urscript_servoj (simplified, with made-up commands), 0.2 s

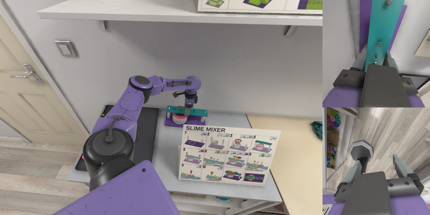R joints 169 -19 -34 129 44 -65 -31, 348 -377 364, 0 0 -100, 0 -100 0, 94. L joints 77 57 81 58 -61 -83 -16, 560 502 106, -1 0 -100, -65 -76 0, 53. Torso joints 816. Base. Head 58 46. Camera 93 68 772, 37 59 -72, 85 -53 0
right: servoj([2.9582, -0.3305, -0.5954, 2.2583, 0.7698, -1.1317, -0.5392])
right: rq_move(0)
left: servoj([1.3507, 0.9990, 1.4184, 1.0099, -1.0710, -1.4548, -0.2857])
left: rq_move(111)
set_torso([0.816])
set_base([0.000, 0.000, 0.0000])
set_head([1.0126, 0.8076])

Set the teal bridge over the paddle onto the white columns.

left: servoj([1.3505, 0.9993, 1.4185, 1.0098, -1.0710, -1.4536, -0.2868])
left: rq_move(78)
set_head([1.0106, 0.8077])
